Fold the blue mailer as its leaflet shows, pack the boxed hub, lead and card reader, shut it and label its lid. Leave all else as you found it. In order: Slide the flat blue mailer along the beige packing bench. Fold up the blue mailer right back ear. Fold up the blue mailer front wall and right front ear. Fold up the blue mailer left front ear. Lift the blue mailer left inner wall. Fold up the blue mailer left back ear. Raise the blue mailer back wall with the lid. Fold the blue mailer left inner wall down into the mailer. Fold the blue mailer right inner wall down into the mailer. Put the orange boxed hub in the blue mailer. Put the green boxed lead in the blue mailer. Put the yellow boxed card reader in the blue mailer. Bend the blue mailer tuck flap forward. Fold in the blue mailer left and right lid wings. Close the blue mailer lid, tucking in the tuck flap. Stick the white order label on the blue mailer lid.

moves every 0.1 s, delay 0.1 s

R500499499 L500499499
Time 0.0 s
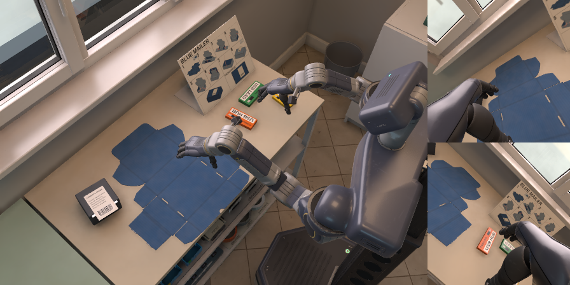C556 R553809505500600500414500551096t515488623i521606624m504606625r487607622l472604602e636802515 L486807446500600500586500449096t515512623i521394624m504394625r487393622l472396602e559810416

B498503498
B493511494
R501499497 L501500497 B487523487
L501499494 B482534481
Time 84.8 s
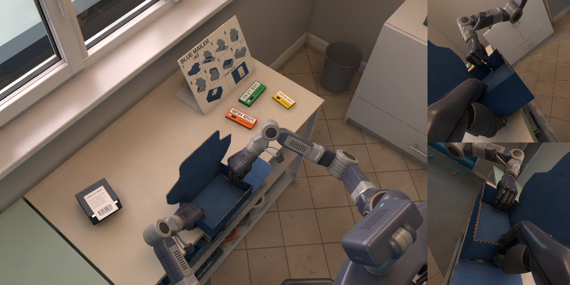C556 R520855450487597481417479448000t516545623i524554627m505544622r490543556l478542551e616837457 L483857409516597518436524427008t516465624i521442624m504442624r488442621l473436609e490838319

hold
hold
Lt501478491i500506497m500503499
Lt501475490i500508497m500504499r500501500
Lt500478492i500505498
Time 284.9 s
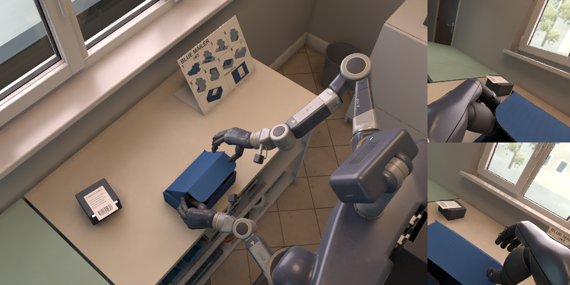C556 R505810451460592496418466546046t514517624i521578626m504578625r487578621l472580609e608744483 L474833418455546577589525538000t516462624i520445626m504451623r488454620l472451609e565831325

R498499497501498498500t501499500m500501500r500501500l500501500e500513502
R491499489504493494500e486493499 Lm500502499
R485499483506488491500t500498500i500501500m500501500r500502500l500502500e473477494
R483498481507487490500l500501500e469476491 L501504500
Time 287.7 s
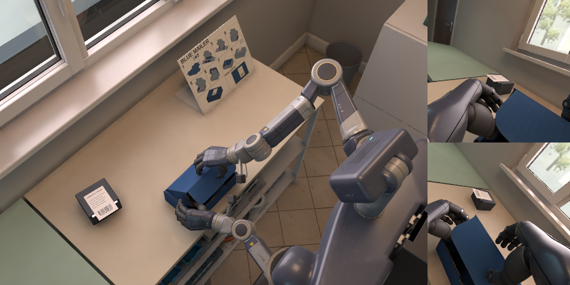C556 R494819437483599503403483519051t515514624i521580626m504579625r487580621l472582609e584744478 L474835417456547576590525537016t515468624i521437626m504438625r487437621l472435609e565831325

L500500499
hold
Lt500503500i500498500m500497500r500497500l500498500
L500500499l500498500
Rt501500501 L502501498t500503500i500497500m500497500r500497500l500497500
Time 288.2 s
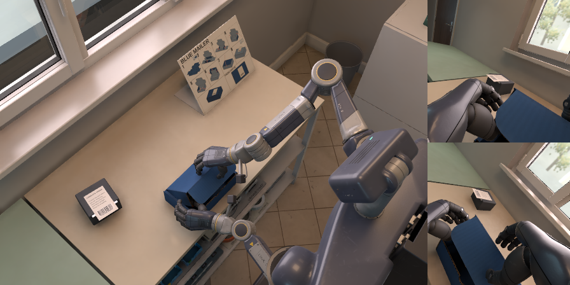C556 R494819437483599503403483519051t515514624i521580626m504579625r487580621l472582609e584744478 L474835417456547577590525537024t515473624i521434625m504434625r487433621l472432609e565831325

L508503492
L515505486t500502500i500498500m500498500r500498500l500497500
L519506484
L516505482
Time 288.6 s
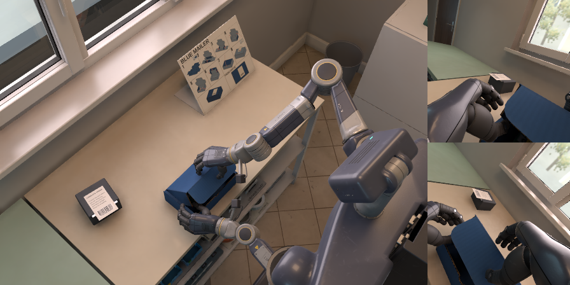C556 R494819437483599503403483519051t515514625i521580626m504579625r487580621l472582609e584744478 L478837414456547577590525537029t515475624i521431625m504431625r487431621l472428609e572829325

L499498476e512493490
Rt500500499 L482491471499500500500t500501500i500499500m500499500r500499500l500499500e501498493
L478490477495503499500e491504494
Rt499500499 L483492487490506498500t500502500i500498500m500498500r500498500l500498500e479509492
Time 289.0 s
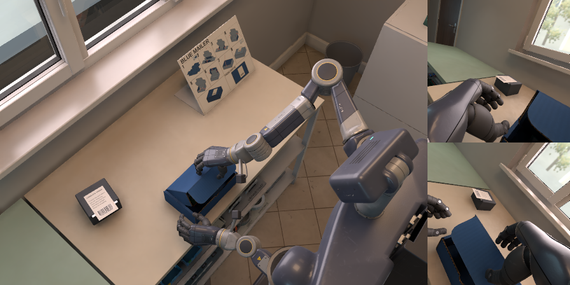C556 R494819437483599503403483519051t516514625i521580626m504579625r487580621l472582609e584744478 L476835403456548576590525536031t515476624i521430625m504430625r487430621l472427609e579825321

L488494495486508497500
L490495499485510497500t500503500i500498500m500498500r500498500l500498500
L491496501485510497500t500502500
L491496501485510496500t500502500i500498500m500498500r500498500l500498500
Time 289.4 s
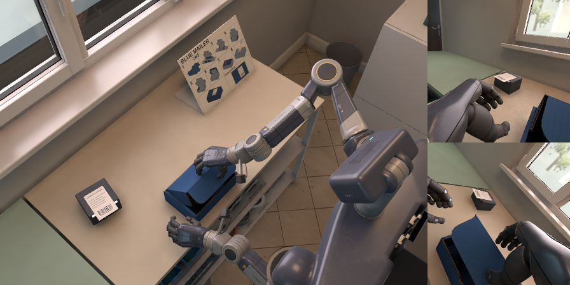C556 R494819437483599503403483519051t515513624i521580626m504579625r487580621l472582609e584744478 L470833401468564570595527519035t515478624i521428625m504428625r487427621l472425609e568829318

L491496500484510496500
L491497500484510497500t500502500i500498500m500498500r500498500l500498500
L491497501485510497500
L491496501485510497500t500503500i500498500m500498500r500498500l500498500
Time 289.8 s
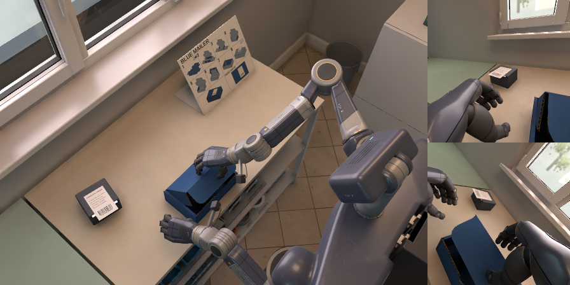C556 R494819437483599503403483519051t515513624i521580626m504579625r487580621l472582609e584744478 L467833401482580556597523499039t515480624i521426625m504426625r487425622l472423609e555833322

Rt500501501 L491496500484510497500
L491497500484510497500t500502500i500498500m500498500r500498500l501498500
L490497500485510497500
Rt500501500 L490497501485509497500t500502500i500498500m500498500r500498500l500498500
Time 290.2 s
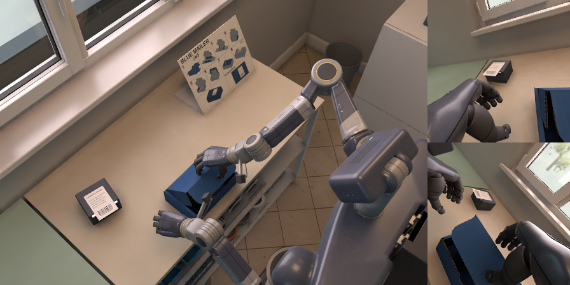C556 R494818437483599503403483519051t515514625i521580626m504579625r487580621l472582609e584744478 L463832401493592538597516479044t515482624i521424625m504424625r487423622l473421609e539834328

L491497501485509497500
L491497501485510497500t500502500i500498500m500498500r500498500l500498500
L491497501485510496500
L491497501485509497500t501502500i500498500m500498500r500498500l500498500
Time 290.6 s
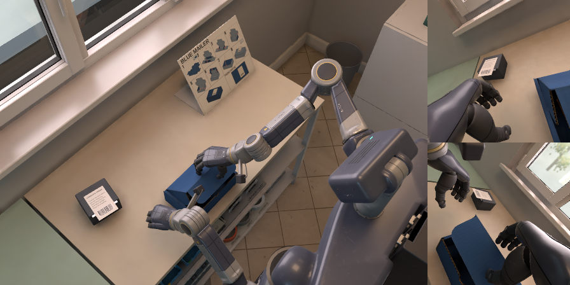C556 R494819437483599503403483519051t515514625i521580626m504579625r487580621l472582609e584744478 L459831400502599516593504463048t514484624i521422625m504422625r487421621l472419609e524831335

L492497502486510498500
Rt500501499 L493499504489511498500t500503500i500497500m500497500r500497500l500498500
L493502508495514499500
L494506511500516501500t500504500i500497500m500497500r500497500l500497500
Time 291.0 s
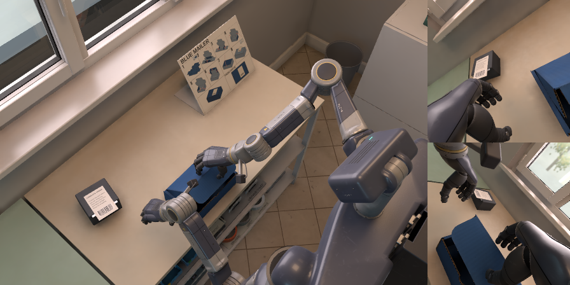C556 R494819437483599503403483519051t515514624i521580626m504579625r487580621l472582609e584744478 L455831401507600497585492448053t515487624i521419625m504419625r487419621l472417609e512826340

L495507512503517502500
L495507513503517502500t500503500i500497500m500497500r500497500l500497500
L494507513503517502500t500502500
L495507513503517502500t500503500i500497500m500497500r500497500l500497500
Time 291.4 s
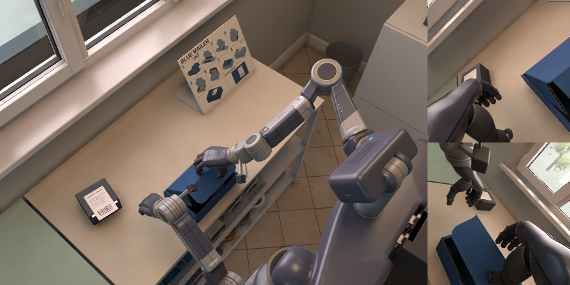C556 R494819437483599503403483519051t515514624i521580626m504579625r487580621l472582609e584744478 L452834407504600498569496428059t515490624i521416625m504416625r487416621l472413609e510825340

L495507513503517502500
Rt500501501 L495506513503517502500t500503500i500497500m500497500r500497500l500498499
L495506513504517502500
L495507513504517501500t500503500i500497500m500497500r500497500l500498499
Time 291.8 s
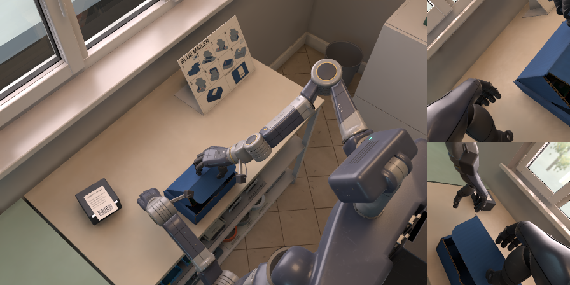C556 R494819437483599503403483519051t515514624i521580626m504579625r487580621l472582609e584744478 L450837413501600501548500412066t515493624i521413625m504413625r487412621l472411609e507823340

Rt500501500 L494507513503517501500
L495507513503517502500t500503500i500497500m500497500r500497500l501500500
L495507513503517502500t500503500
L496507513503517502500t500503500i500497500m501497500r500497500l501499500
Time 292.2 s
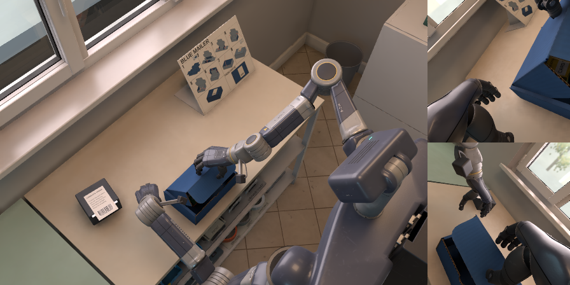C556 R494819437483599503403483519051t515514625i521580626m504579625r487580621l472582609e584744478 L447841420500600505523505403072t515496624i521410625m503410625r487409622l473409608e503820341

L496507514503517502500t500503500
L497507514503517502500t500503500i500497500m500497500r500497500l499496499
L499506514503517502500l499496499
L500506514503517502500t500503500i500497500m500497500r500497500l499496498
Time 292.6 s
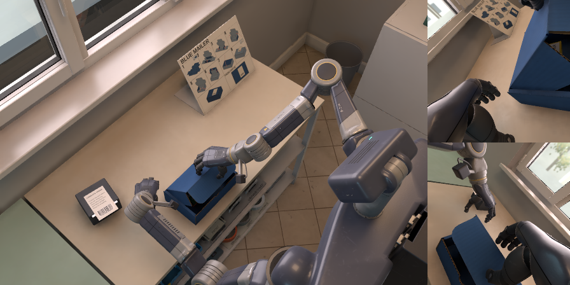C556 R494819437483599503403483519051t515514625i521580626m504579625r487580621l472582609e584744478 L445844426499600509497509400079t515500624i521407625m504406625r487406622l473406608e497815345

L502506514503517501500
L504506514503517501500t500503500i500497500m500497500r501497500l500497499
L506506513503517502500
L508506513502517502500t500503500i499496500m500497500r500496500l500498499
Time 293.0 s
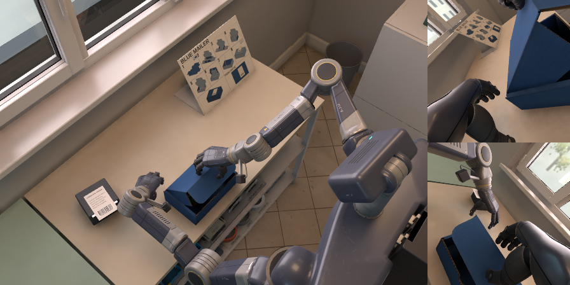C556 R494819437483599503403483519051t515514625i521580626m504579625r487580621l472582609e584744478 L446847433501599514471513405085t515503624i522403625m504403625r488403622l472402606e492809351

L511505513502515502500m500497500
L513504514502512501500t500503500i500497500m500496500r500497500l500497499
L516506516501507501500t500503500i500498500r500497500l500497499
L517506516m500498500
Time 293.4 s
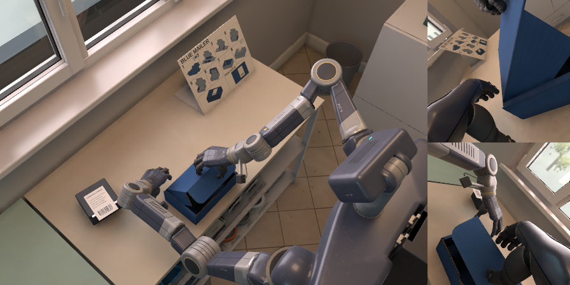C556 R494819437483599503403483519051t515514625i521580626m504579625r487580621l472582609e584744478 L450850439502599516452515414093t515507624i521399625m504399626r488399622l472399604e490802358

Rt501500499 L511504510
hold
hold
hold
